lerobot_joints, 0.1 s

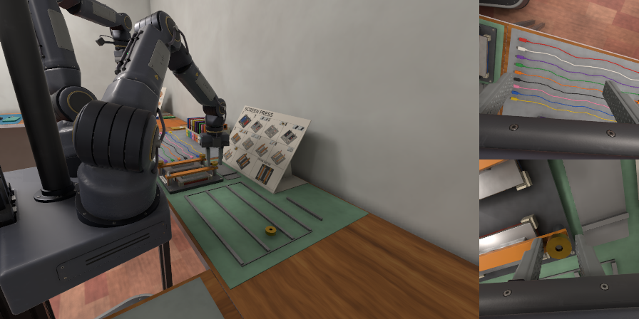R joints -54 70 -39 82 27 50 128, 477 60 68, 0 0 -100, 91 -41 0, 38. L joints 15 -1 -16 85 -17 85 -32, 321 482 364, 0 0 -100, 0 100 0, 110. Torso joints 562. Base. Camera -60 -624 408, 66 66 -35, 72 -69 4
{"right_j1.pos": -54.2, "right_j2.pos": 69.7, "right_j3.pos": -39.2, "right_j4.pos": 82.1, "right_j5.pos": 26.6, "right_j6.pos": 49.6, "right_j7.pos": 128.3, "right_grip.pos": 35, "left_j1.pos": 15.1, "left_j2.pos": -0.9, "left_j3.pos": -16.5, "left_j4.pos": 84.9, "left_j5.pos": -17.3, "left_j6.pos": 85.3, "left_j7.pos": -31.8, "left_grip.pos": 100, "t1.pos": 562.5, "forward.pos": 0.0, "left.pos": 0.0, "turn_left.pos": 0.0}

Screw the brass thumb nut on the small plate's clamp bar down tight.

{"right_j1.pos": -53.8, "right_j2.pos": 69.5, "right_j3.pos": -38.5, "right_j4.pos": 82.0, "right_j5.pos": 25.5, "right_j6.pos": 49.5, "right_j7.pos": 125.5, "right_grip.pos": 35, "left_j1.pos": 15.1, "left_j2.pos": -0.9, "left_j3.pos": -16.5, "left_j4.pos": 84.9, "left_j5.pos": -17.3, "left_j6.pos": 85.3, "left_j7.pos": -31.8, "left_grip.pos": 100, "t1.pos": 562.5, "forward.pos": 0.0, "left.pos": 0.0, "turn_left.pos": 0.0}
